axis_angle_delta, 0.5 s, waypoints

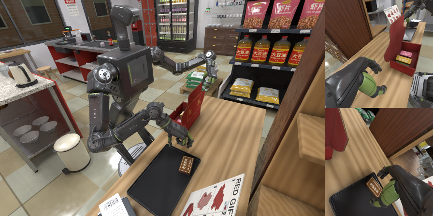R 470 -181 912, 5 -8 -100, 88 47 1, 68, tips 15 6 124, 24 88 125, 6 88 125, -10 40 66, -21 39 59. L 379 367 966, -26 -33 -91, -78 62 -1, 44, tips 15 -17 124, 23 -76 126, 6 -76 125, -10 -40 66, -22 -39 60. Base. Camera 722 -636 1477, -49 67 -56, 83 56 -7

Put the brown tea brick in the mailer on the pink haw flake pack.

right position: 4.6 -1.4 -0.8; rotation: -0.03 -0.05 -1.00 14.6; gripper: 6.8; thumb: 0.0 0.0 0.0; index: 0.0 0.0 0.0; middle: 0.0 0.1 0.0; ring: 0.0 0.0 0.0; little: 0.0 0.0 0.0
left position: 0.0 0.0 0.0; thumb: 0.0 -0.1 0.0; index: 0.0 0.0 0.0; middle: 0.0 0.0 0.0; ring: 0.0 0.0 0.0; little: 0.0 0.0 -0.1
base: 0.0 0.0 0.0
